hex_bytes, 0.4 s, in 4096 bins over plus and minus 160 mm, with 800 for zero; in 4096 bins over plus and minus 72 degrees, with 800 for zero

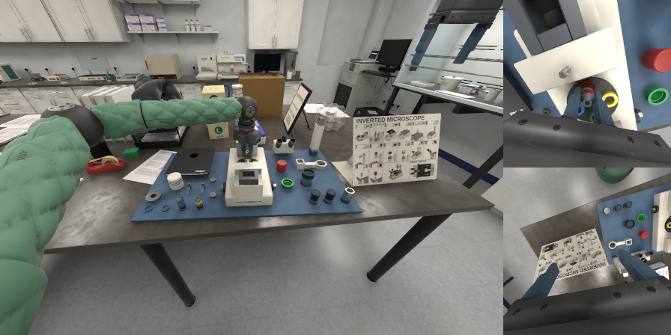R 508 38 541, 0 100 0, -100 0 -3, 110. L -21 412 646, 0 100 0, 87 0 -49, 23. Base. Head -1 36. Camera 1415, 0 60 80, 100 0 0

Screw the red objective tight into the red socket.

7FA8008038008008000007F880080B800800800AEE800800800800800
